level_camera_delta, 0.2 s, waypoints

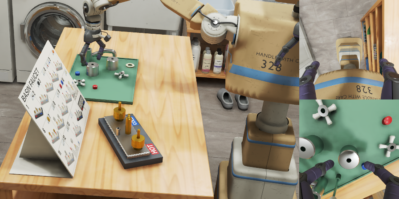R -173 881 1890, 0 100 0, -58 0 -81, 62, tips 0 -40 139, 0 39 140. L 521 623 1412, 0 100 0, -99 0 13, 126, tips 0 75 146, 0 -74 147. Base. Camera 1810, 4 48 87, 100 -8 0

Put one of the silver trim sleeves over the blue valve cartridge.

R500520495500500500499t500501500i500500500 L500500500500500500500 B500500500
